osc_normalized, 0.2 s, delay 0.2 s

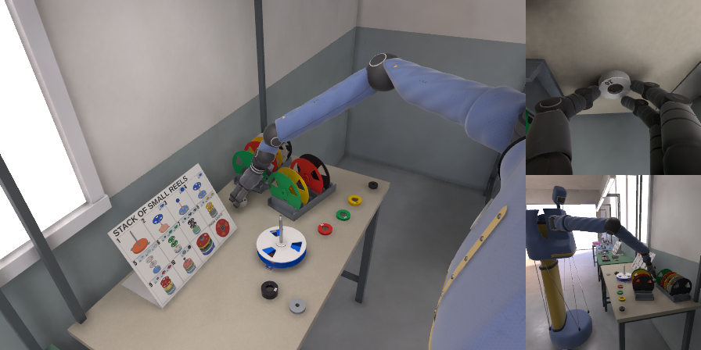R 985 -384 29, 44 11 -89, -3 99 11, 40, tips 0 -33 176, 15 36 179, -15 25 176. Base. Camera 208 611 1040, 45 -68 -58, -85 -52 -4

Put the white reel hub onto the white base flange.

[-0.001, 0.002, 0.078, 0.000, 0.000, 0.000, 0.66, 0.000, -0.012, 0.006, 0.000, 0.012, 0.001, 0.000, 0.010, -0.002, 0.000, 0.000, 0.000]
